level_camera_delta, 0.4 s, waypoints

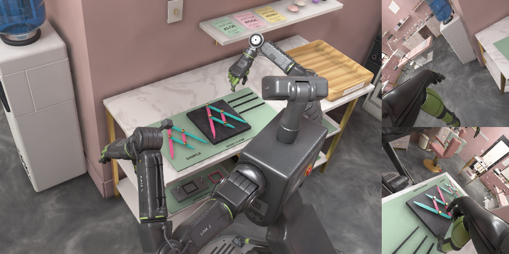R 296 1133 1465, -1 100 0, -66 0 -75, 39, tips 15 10 116, 15 84 117, 6 44 75, -10 40 66, -22 39 59. L -132 932 793, 0 100 0, 78 0 -62, 96, tips 15 12 123, 21 -106 124, 4 -106 125, -13 -107 122, -28 -104 102. Base. Camera 1289, 5 69 72, 100 -7 0

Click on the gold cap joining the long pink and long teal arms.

R505498501500500500501t500500500i500501500m500500500r500499500l500500500 L499500500500500500500 B500500500
